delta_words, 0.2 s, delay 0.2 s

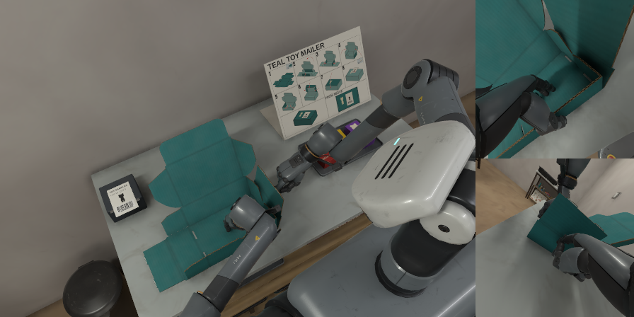R 96 1022 654, -14 99 -6, -91 -15 -39, 0, tips 34 82 88, 31 122 115, 6 40 64, -13 38 59. L -45 1037 495, 11 95 -30, 44 -32 -84, 67, tips 22 -24 123, 29 -107 123, 6 -109 123, -18 -107 121. Base. Camera 1074, -5 79 61, 100 7 0

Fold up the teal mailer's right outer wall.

R left 12 up 42 away 4 ccw 6 tipright 1t500500500i500503498m500500500r500499500 L right 1 down 11 near 3 tipnear 3 tipright 2 close 15t501494499i500499500m500496501r500500500 B500500500
